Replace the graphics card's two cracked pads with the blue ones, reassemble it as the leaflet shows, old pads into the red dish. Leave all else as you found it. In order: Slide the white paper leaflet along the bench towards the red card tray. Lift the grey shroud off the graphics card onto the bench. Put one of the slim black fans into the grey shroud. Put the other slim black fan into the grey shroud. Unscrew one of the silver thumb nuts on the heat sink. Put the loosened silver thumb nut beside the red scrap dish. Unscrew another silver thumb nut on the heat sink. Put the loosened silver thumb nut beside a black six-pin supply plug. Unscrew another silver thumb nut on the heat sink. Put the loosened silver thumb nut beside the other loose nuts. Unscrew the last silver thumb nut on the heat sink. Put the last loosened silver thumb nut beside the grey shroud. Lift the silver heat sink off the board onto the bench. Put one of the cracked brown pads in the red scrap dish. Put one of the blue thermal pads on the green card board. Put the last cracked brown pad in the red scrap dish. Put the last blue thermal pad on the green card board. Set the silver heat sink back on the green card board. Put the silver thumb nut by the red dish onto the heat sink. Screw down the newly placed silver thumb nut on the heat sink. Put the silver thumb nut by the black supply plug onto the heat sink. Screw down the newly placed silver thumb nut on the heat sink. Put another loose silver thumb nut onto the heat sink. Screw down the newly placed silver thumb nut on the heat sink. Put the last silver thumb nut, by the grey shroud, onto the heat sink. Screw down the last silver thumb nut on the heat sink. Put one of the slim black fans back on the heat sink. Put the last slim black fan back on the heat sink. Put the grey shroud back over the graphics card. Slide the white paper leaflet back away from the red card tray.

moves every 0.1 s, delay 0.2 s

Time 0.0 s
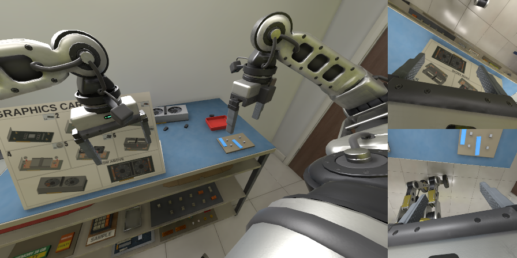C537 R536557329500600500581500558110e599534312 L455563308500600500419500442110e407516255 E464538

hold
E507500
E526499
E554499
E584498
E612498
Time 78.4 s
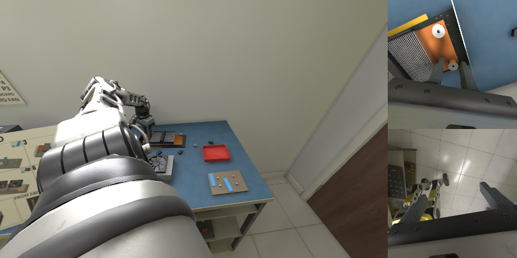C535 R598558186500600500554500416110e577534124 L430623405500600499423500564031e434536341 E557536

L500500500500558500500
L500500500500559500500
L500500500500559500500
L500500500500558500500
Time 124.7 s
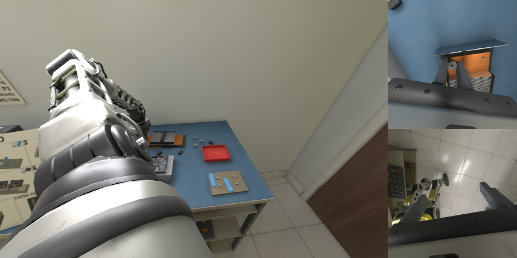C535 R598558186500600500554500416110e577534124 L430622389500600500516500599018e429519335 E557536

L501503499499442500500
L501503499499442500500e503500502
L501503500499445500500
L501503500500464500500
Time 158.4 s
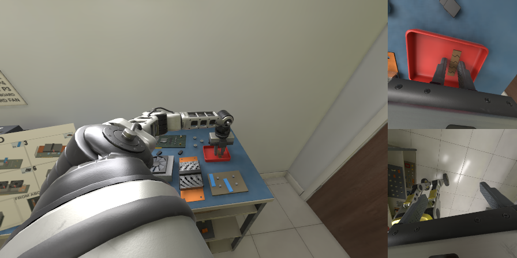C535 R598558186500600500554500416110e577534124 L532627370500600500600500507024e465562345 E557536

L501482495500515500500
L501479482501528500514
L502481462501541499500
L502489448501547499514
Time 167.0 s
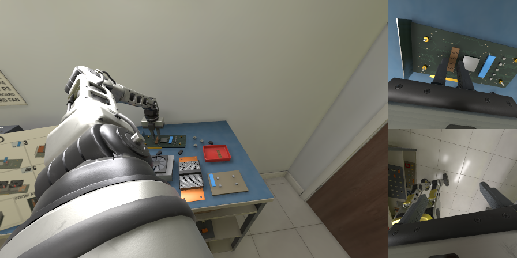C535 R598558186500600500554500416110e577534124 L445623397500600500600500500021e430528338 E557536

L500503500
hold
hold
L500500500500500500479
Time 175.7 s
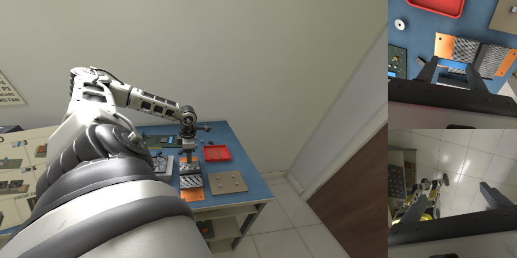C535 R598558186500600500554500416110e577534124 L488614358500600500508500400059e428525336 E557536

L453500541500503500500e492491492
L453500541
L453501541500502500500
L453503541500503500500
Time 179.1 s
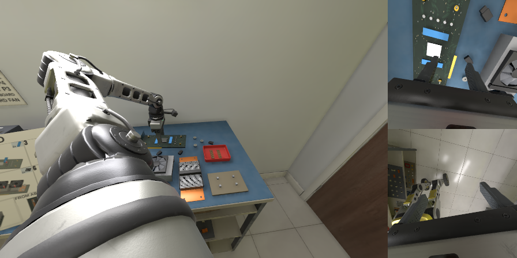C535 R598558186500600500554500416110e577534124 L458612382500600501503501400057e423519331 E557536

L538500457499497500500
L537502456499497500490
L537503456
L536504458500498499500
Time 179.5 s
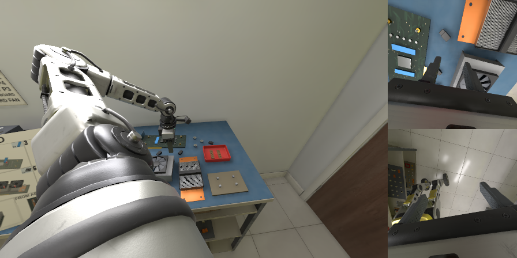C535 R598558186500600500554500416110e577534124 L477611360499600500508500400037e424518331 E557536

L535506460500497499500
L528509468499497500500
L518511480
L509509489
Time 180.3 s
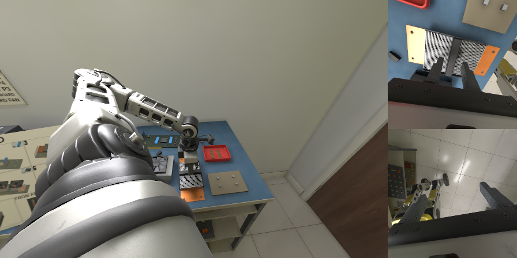C535 R598558186500600500554500416110e577534124 L496616338500600499512499401037e431530339 E557536

L500510500
L500518500501500500500
L500515500
L500509500
hold
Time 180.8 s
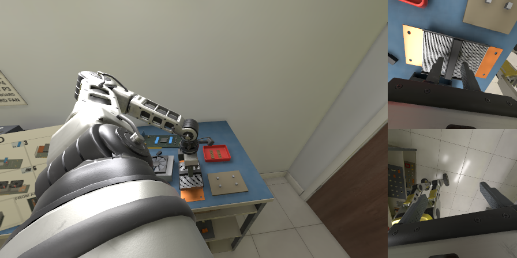C535 R598558186500600500554500416110e577534124 L496621338500600500512500401037e432532340 E557536

hold
L500500500500500500463
hold
hold
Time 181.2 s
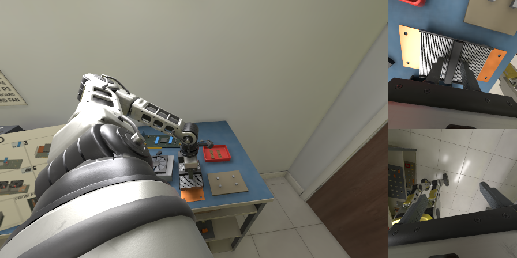C535 R598558186500600500554500416110e577534124 L495623338500600500512500401037e433533340 E557536

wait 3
L500496500
L500491500
L500483501
L498476503500498500500
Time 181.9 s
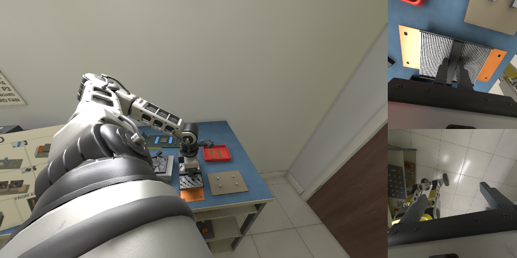C535 R598558186500600500554500416110e577534123 L495623338499600500512500401018e432533340 E557536

L492465513500491499500
L484461524500483499500e482472482
L476470535500475500500
L470483543500470500500
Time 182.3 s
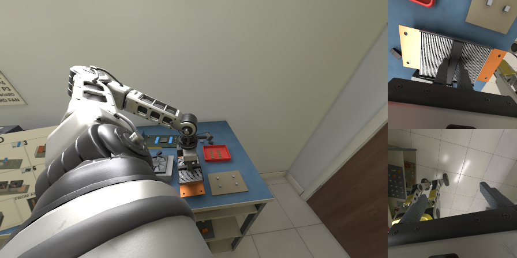C535 R598558186500600500554500416110e577534124 L493610342500600500522500402018e426522334 E557536

L467493548501467500500
L467499548501466501500
L467504547500466501500
L468506548501467500500
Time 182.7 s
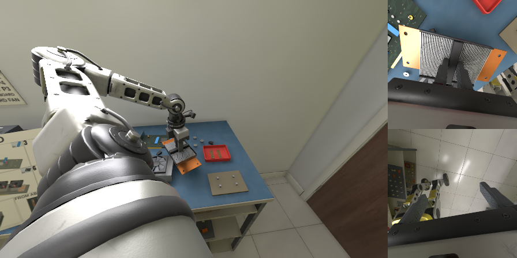C535 R598558186500600500554500416110e577534124 L479604361501600500564499423018e423516330 E557536

L467508548501467500500
L468508547500467501500
L469509544500468501500
L473511539501472500500
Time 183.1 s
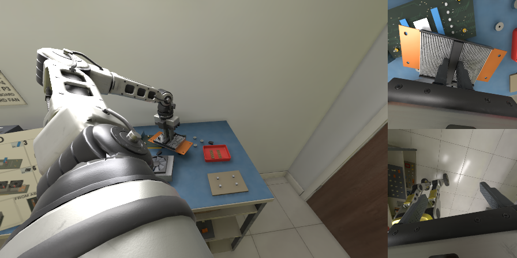C535 R598558186500600500554500416110e577534124 L467607380501600500591499459018e424519332 E557536

L482514525501482501500
L493514510500493501500
L499508502
hold
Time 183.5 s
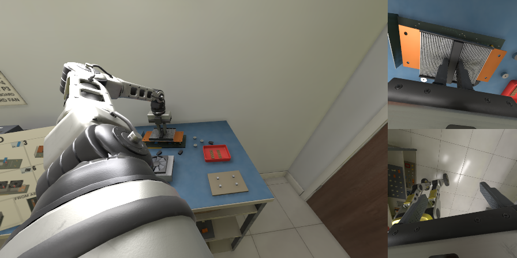C535 R598558186500600500554500416110e577534123 L455613396501600500600499499018e429526337 E557536

L500498500501500500500
hold
L500498499500500500500
L500499499
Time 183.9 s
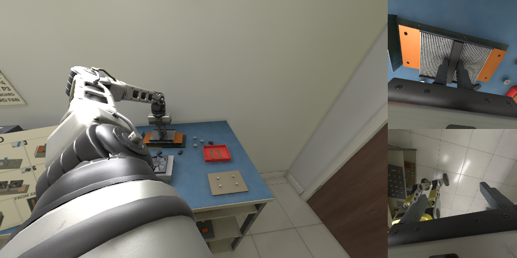C535 R598558186500600500554500416110e577534123 L455616397500600500600500500018e429528337 E557536

L500504499
L500509499499500501500
L500508499
L500504500500499500500
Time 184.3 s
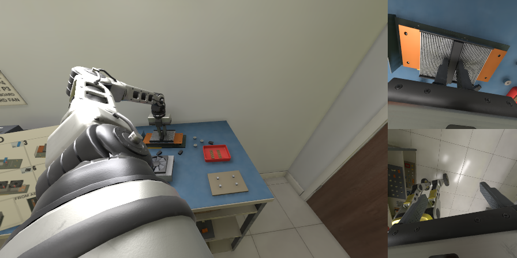C535 R598558186500600500554500416110e577534124 L455617397500600500600500500018e430528338 E557536

L500501499
hold
hold
hold
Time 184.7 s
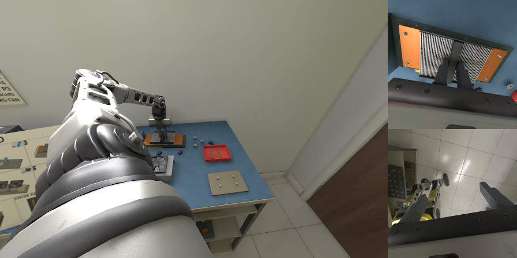C535 R598558186500600500554500416110e577534124 L455620397500600500600500501018e430530338 E557536

L500501500500500500520
hold
hold
hold
L501496500
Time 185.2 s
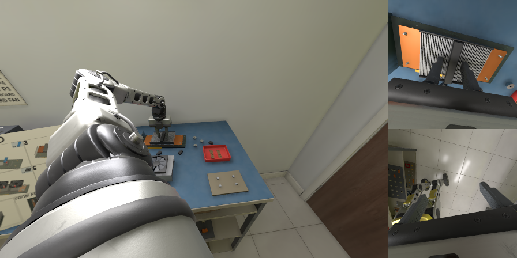C535 R598558186500600500554500416110e577534124 L455620397500600500600500501038e431530338 E557536

L501490500
L504486499500499500494
L512486496500496500500
L527489493500490500500
L544495489500483500500
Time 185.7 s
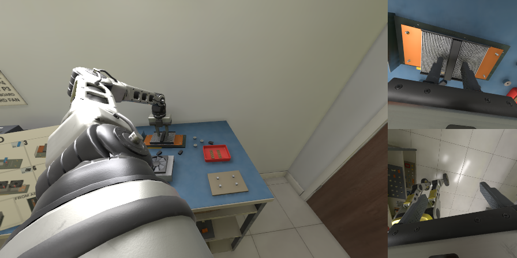C535 R598558186500600500554500416110e577534124 L457615396500600500600500503032e430528338 E557536

L556501486500479500500
L561505485500477500500
L560508485500477500500
L557511486500478500500
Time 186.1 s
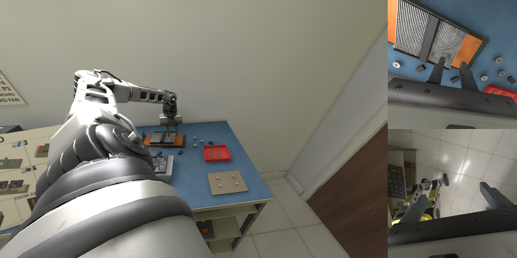C535 R598558186500600500554500416110e577534124 L474613392500600500597500524032e432531340 E557536

L546514488500482500500
L529515492500489500500e518515506
L514512497500495500500
L505505499500498500500
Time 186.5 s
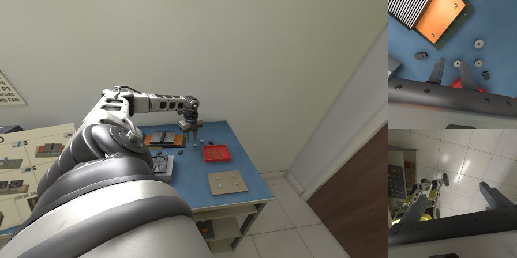C535 R598558186500600500554500416110e577534124 L499619385500600500583500555032e444545345 E557536

L501502499
hold
hold
L499509501500500499500
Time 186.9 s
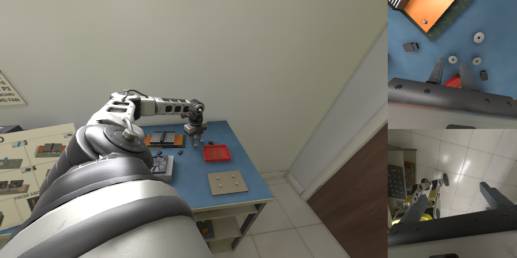C535 R598558186500600500554500416110e577534124 L502621385499600500582501558032e445546345 E557536

L499516502
L500515501
L500508501
L500503500
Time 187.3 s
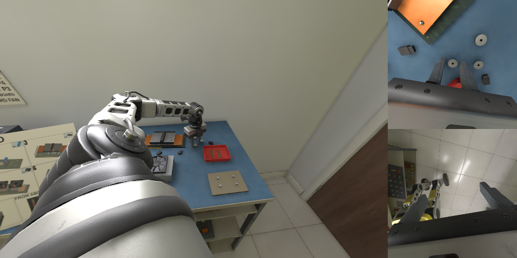C535 R598558186500600500554500416110e577534124 L501626385500600500582500558032e446548345 E557536

hold
L500500500500500500468
hold
L500500500
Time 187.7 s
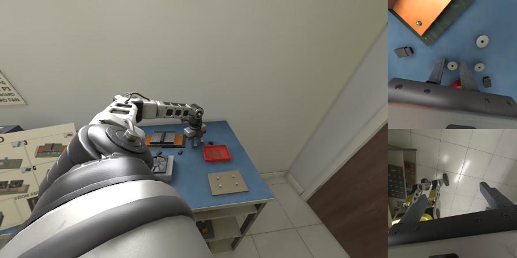C535 R598558186500600500554500416110e577534124 L501627385500600500582500558031e446549345 E557536

hold
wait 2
L496492501500487500500
L490485502500472500500
L481486503500459500500
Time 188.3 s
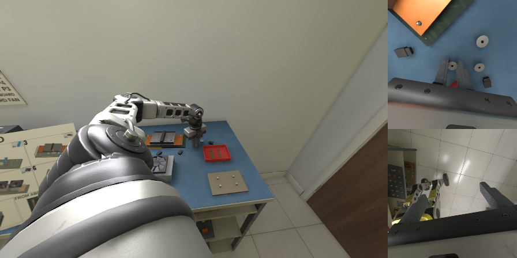C535 R598558186500600500554500416110e577534124 L501626385500600500577500564018e446548345 E557536

L471490504500449500500
L466492505500445500500
L467493505500446500500
L473495504500455500500
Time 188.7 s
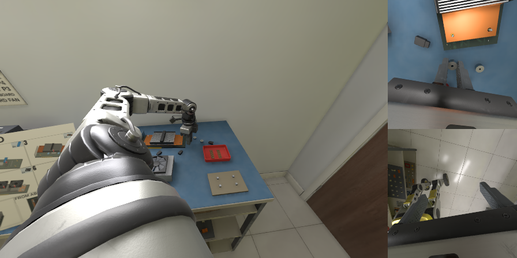C535 R598558186500600500554500416110e577534124 L491621387500600501525499597018e440543344 E557536

L479498503500467500500
L488499502500482500500
L496500501500494500500
L500500500
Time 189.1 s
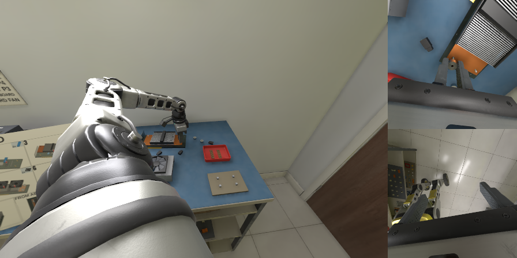C535 R598558186500600500554500416110e577534124 L480619389500600501464499593018e434535341 E557536

hold
L501500500500499500500
L500503500499495500500
L500507499499492500500
L500508499500494500500
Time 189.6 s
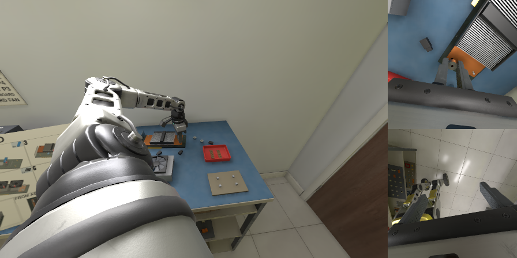C535 R598558186500600500554500416110e577534124 L480620389500600501462499593018e434535341 E557536

L500507500500501500500
L500504500500524500500
L500501500500546500500
L500501500500555500500
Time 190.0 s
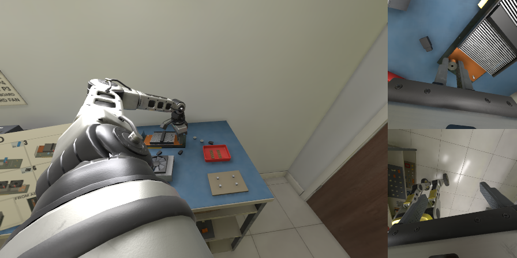C535 R598558186500600500554500416110e577534124 L480622389500600500456500590018e435537341 E557536

L500501499500557500500
L501501499500557500500
L501501499500557500500
L500501499500557500500
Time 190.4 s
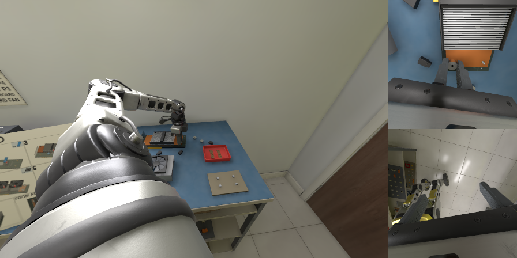C535 R598558186500600500554500416110e577534124 L480623389500600500542500591018e435537341 E557536

L500501499500557500500
L500501499500557500500
L500501499500557500500
L500501499500558500500
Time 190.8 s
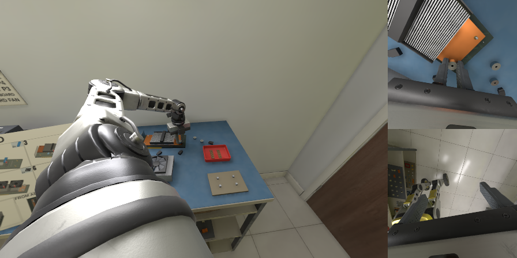C535 R598558186500600500554500416110e577534124 L480623389500600500597500526018e435537341 E557536

L500500499500558500500
L500500499499557500500
L500500499500557500500
L500500499500557500500
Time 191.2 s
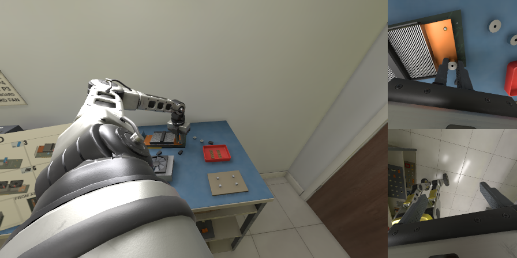C535 R598558186500600500554500416110e577534124 L480623389500600500587500451018e435537341 E557536

L500500499500557500500
L500500499500557500500
L500500499500557500500
L500500500500557500500
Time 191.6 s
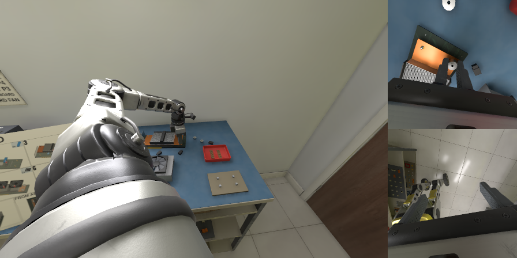C535 R598558186500600500554500416110e577534124 L480623388500600500518500402018e435537341 E557536

L500500500500557500500
L500500500500557500500
L500500500500557500500
L500500500500557500500
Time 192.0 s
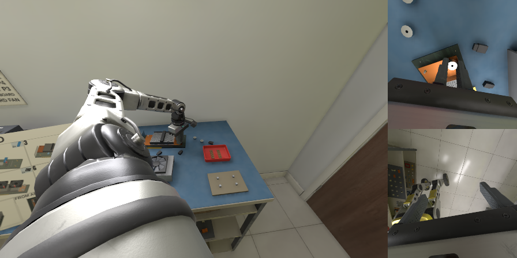C535 R598558186500600500554500416110e577534124 L480623389500600500428500430018e435537341 E557536

L500500500500557500500
L500500500500557500500
L500500500500553500500
L500500500500533500500
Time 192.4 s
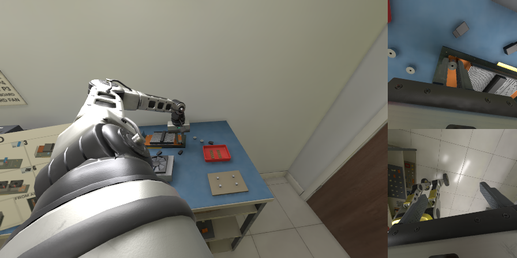C535 R598558186500600500554500416110e577534124 L480623388500600500401500510018e435537341 E557536

hold
hold
L500500500500500500500
hold
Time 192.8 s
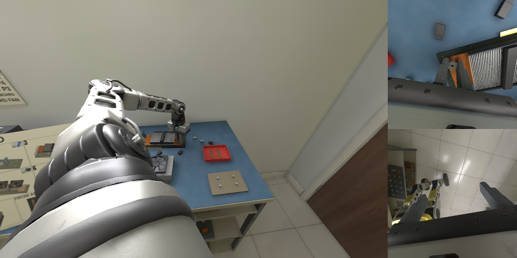C535 R598558186500600500554500416110e577534124 L480623388500600500412500548018e435537341 E557536

L500500500500496500515
L500500500500476500510
L500500500500454500500
L500500500500445500500
L500500500500443500500
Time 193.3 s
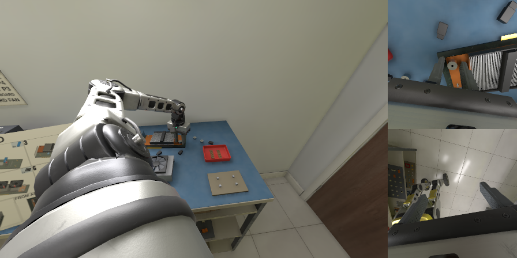C535 R598558186500600500554500416110e577534124 L480623388500600500406500534031e435537341 E557536

L500500500500442500500
L500500500500442500500
L500500500500443500500
L500500500500443500500
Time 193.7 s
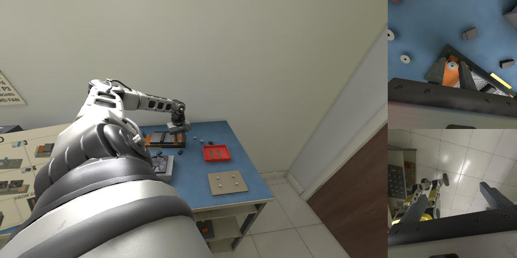C535 R598558186500600500554500416110e577534124 L480623388500600500419500441028e435537341 E557536

L500500500500443500500
L500500500500443500500
L500500500500443500500
L500500500500442500500
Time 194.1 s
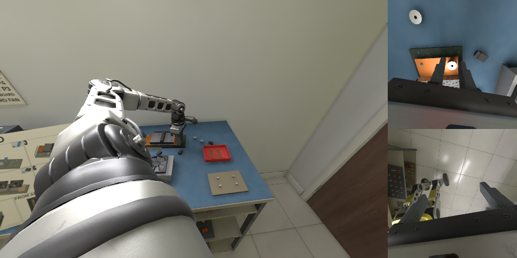C535 R598558186500600500554500416110e577534124 L480623388500600500483500401028e435537341 E557536

L500500500500442500500
L500500500500443500500
L500500500500443500500
L500500500500443500500
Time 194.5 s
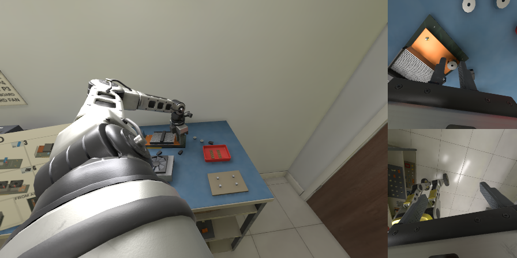C535 R598558186500600500554500416110e577534124 L480623388500600500573500432028e435537341 E557536

L500500500500443500500
L500500500500443500500
L500500500499442500500
L500500500499442500500
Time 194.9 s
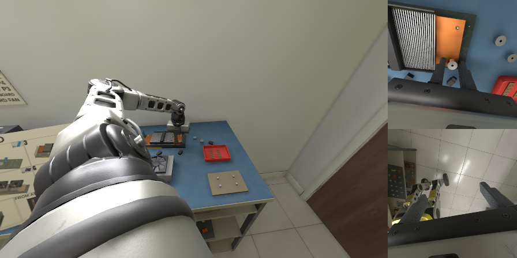C535 R598558186500600500554500416110e577534124 L480623388500600500599500512028e435536341 E557536

L500500500500443500500
L500500500500447500472
L500500500500467500500
hold
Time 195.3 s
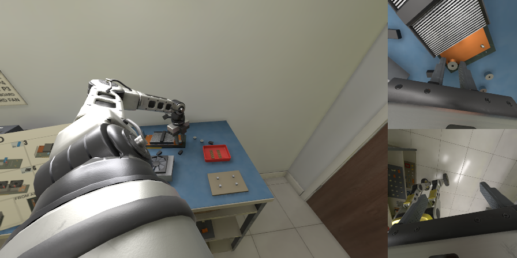C535 R598558186500600500554500416110e577534124 L480623388500600500562500578028e435537341 E557536

hold
L500500500500504501500
L500500500500524500500
L500500500500546500500
